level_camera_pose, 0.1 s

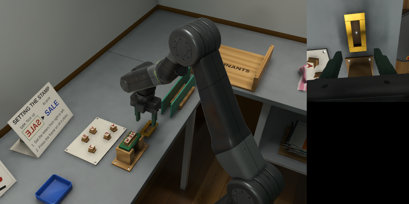R -22 913 973, 0 100 0, 88 0 -47, 60. Base. Camera 995, 0 64 77, 100 -1 0
R494728493500600500588500453060 B500500500

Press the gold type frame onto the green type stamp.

R497734499500600500588500453060
